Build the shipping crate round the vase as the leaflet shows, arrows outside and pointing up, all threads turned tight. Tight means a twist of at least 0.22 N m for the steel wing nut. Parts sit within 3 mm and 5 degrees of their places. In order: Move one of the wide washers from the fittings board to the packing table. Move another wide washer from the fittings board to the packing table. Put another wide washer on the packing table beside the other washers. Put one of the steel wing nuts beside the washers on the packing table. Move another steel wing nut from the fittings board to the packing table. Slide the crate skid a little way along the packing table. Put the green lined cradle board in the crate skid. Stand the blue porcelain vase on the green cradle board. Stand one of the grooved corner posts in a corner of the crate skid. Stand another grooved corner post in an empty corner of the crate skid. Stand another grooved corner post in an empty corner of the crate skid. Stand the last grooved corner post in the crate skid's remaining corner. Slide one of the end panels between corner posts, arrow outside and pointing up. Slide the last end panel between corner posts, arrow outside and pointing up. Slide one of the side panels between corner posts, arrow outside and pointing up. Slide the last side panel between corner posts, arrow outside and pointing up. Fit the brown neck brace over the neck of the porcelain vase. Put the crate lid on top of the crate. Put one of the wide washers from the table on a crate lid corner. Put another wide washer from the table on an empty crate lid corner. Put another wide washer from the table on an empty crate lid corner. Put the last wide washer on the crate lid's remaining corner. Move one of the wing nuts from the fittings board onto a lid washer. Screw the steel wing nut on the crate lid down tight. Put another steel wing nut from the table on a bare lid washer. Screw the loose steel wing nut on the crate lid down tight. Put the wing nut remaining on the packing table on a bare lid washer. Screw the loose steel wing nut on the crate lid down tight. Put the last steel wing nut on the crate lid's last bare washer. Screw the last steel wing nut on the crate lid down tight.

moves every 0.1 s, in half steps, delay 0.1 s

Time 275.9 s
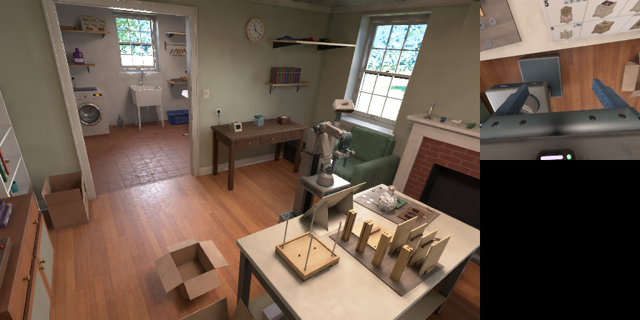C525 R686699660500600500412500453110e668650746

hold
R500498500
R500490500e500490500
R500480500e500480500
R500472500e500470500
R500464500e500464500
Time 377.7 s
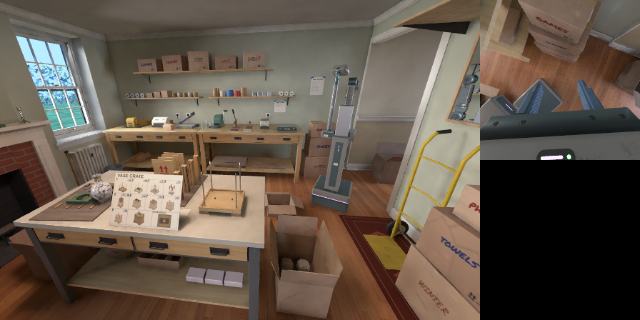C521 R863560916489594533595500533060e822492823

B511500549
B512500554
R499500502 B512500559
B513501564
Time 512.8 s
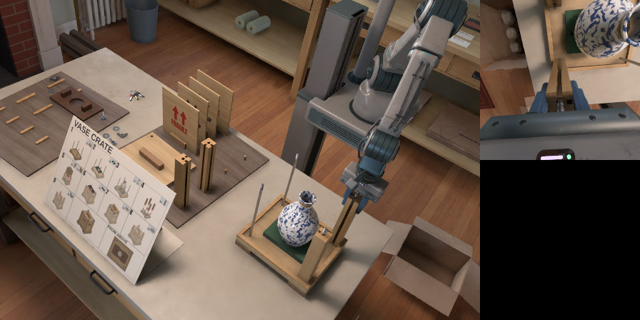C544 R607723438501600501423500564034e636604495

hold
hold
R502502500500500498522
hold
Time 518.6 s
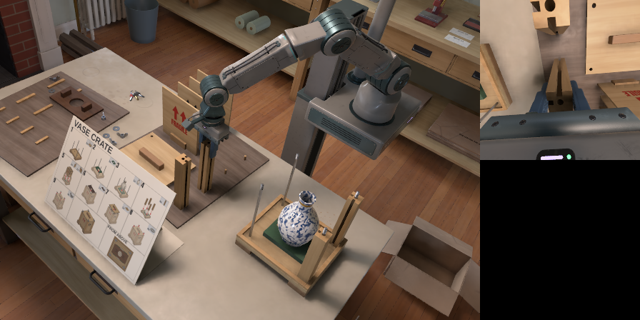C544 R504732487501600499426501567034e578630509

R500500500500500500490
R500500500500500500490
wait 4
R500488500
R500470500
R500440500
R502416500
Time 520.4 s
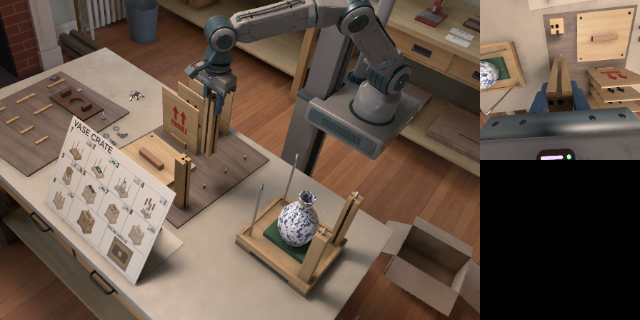C544 R504683487501600499426501567034e587615515

R512400497
R523412492
R540430486
R554446484
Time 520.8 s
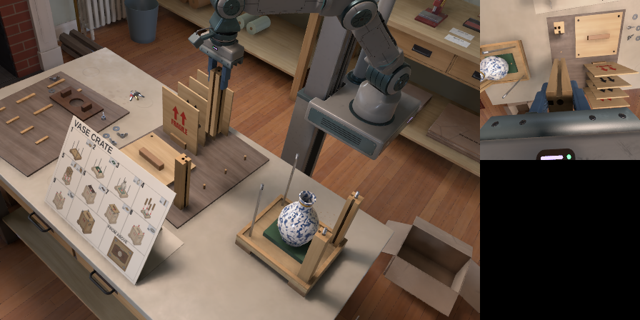C544 R506665486501600499426501567034e589613516

R571464479
R585476475
R598488470500498500500
R606494469
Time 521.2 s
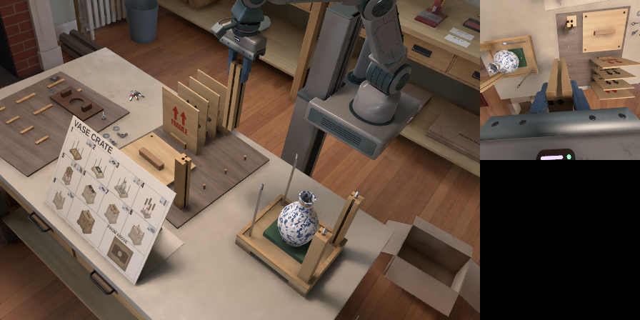C544 R523656481500600500425501567034e606601518

R608498469
R608500469500498500500
R606500469
R608500467500498498500
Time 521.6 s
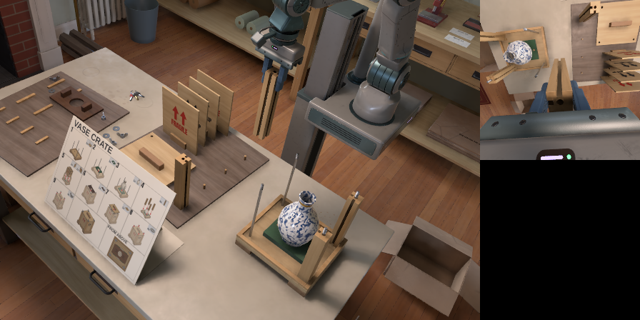C544 R545656474500600500424500566034e622593523

R604500469
R600502468500498500500
R592508472
R581514476
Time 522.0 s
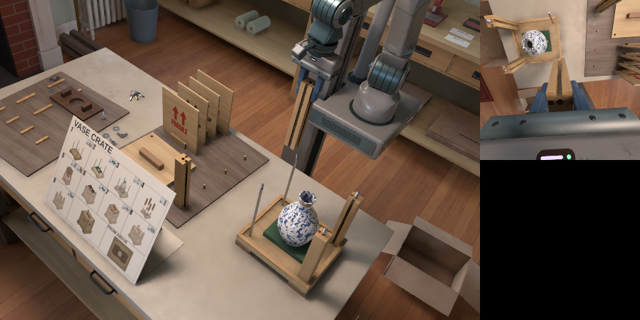C544 R564656468500600500424500565034e630590528

R554516484
R529514491
R510508497
hold
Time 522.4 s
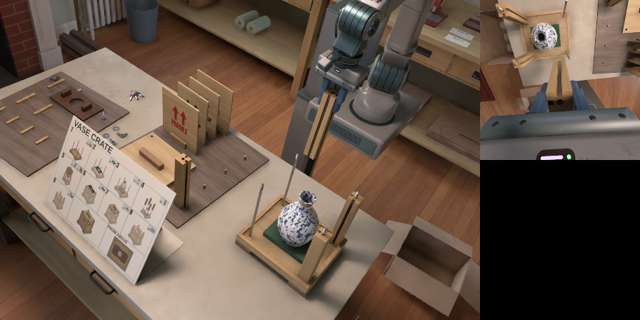C544 R577659464500600500424500565034e634588531

hold
R491502505
R481506512
R466510520
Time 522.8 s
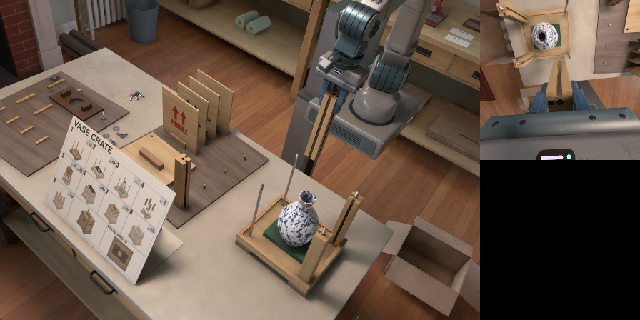C544 R577660464500600500424500565034e634588531

R459512526
R468514521
R483514512
R493514505
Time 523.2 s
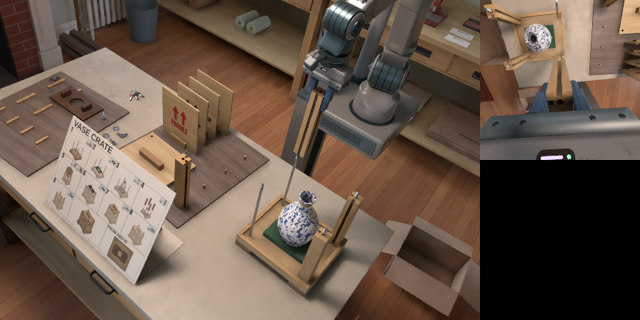C544 R569662469500600500424500565034e632589530

R498514502
R500510500
R500506498
hold
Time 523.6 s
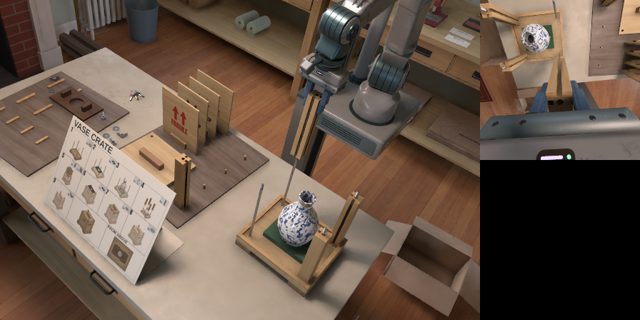C544 R569665469500600500424500565034e632589529

hold
hold
R502510502
R500522502500498500500
R500542500
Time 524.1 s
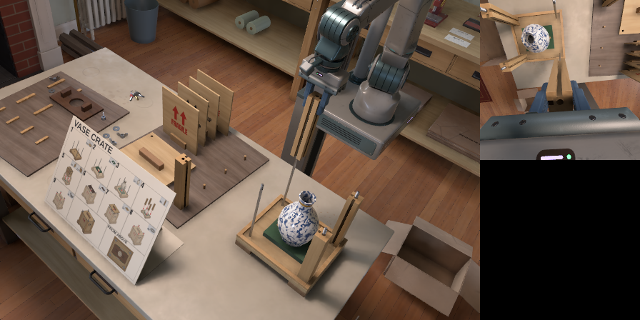C544 R569666469500600500424500565034e632589529

R498560500
R500578500500500498500
R500586500e478510478
R500594500
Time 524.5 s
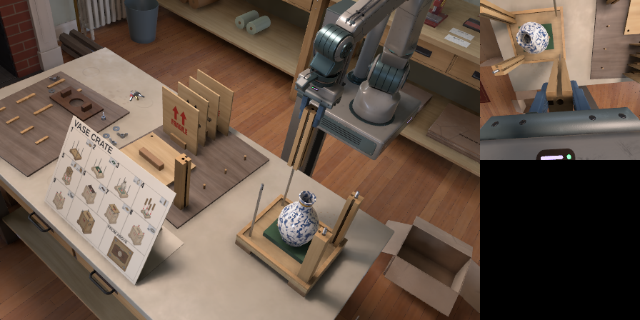C544 R569681469500600500423500564034e629591525

R500598500
R500598500
R502596500
R502592500
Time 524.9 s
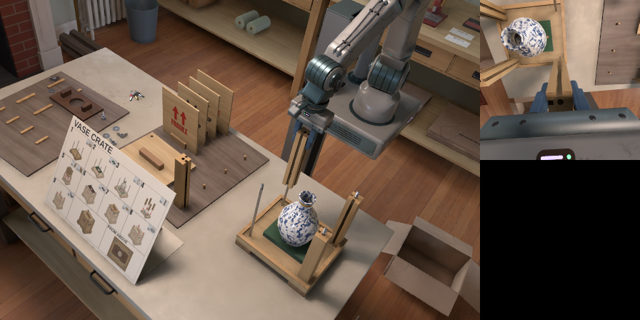C544 R568699469501600500423500564034e625593519

R502584500
R500562500
R500538500
R502516500
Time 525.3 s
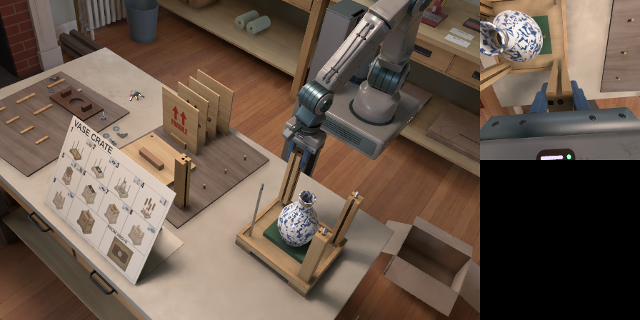C544 R569717469501600500423501564034e619598511

hold
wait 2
R500500498
R500502498498498500500
R500506498496498500500
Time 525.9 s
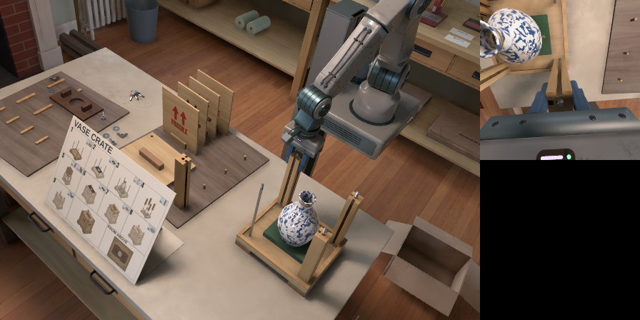C544 R568719469501600500423501564034e618599510

R500510498
R500512498
R500512498500500500500
R500510500502500500500
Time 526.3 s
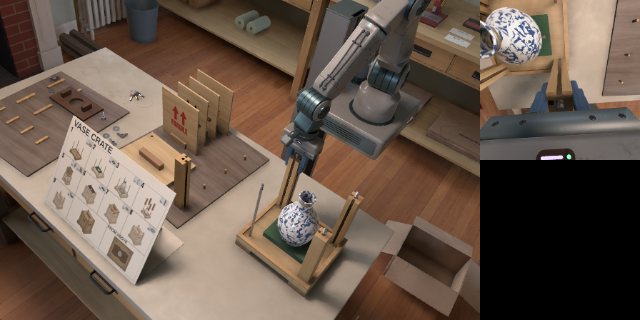C544 R568721469500600499423501564034e617600510

R502508502
R502506502502502500500
R502506502
R500506502502500500500
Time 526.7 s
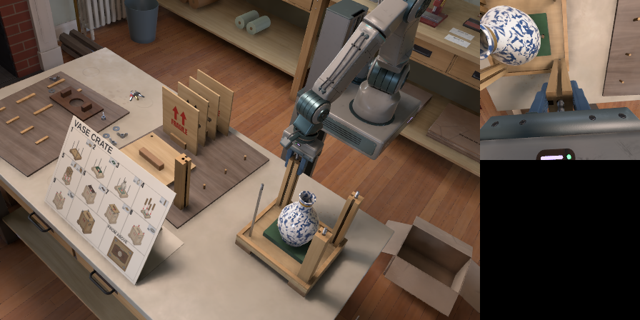C544 R569723470500600500423500564034e617601508

hold
hold
hold
R500502502502500500522
hold
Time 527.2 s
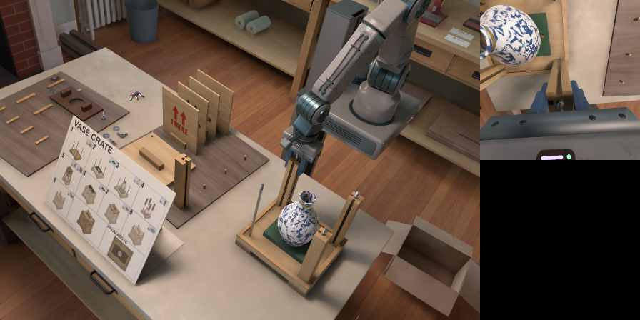C544 R569723470500600500423500564035e617601508

R500500500
hold
R500494500
R500484500
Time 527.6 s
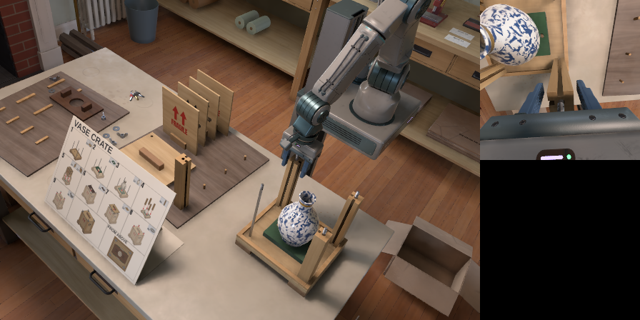C544 R569723470500600501423499564056e617601508

R502462500
R502438500
R494424499
R484420500498500500500
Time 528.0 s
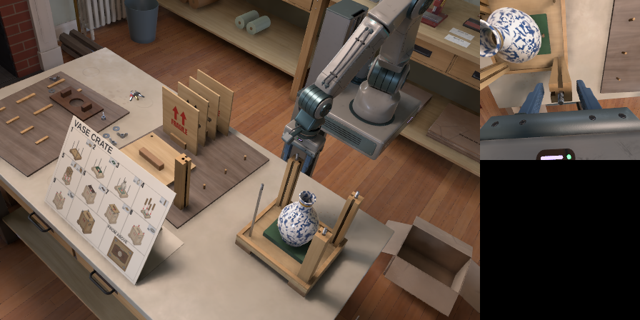C544 R569716470500600501423499564056e620598511

R464432500498500502500
R442452500498500502500
R422472498496502504504
R408484496496502504500
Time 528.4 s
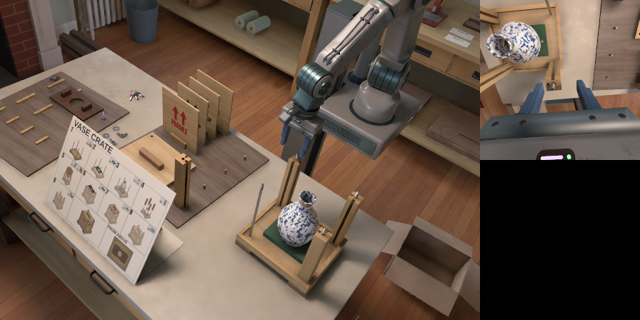C544 R559701470499600499423500564056e619596515

R402490498496502504500
R396496497493502505500
R394498497493500507500
R392500494493500505500e435538489
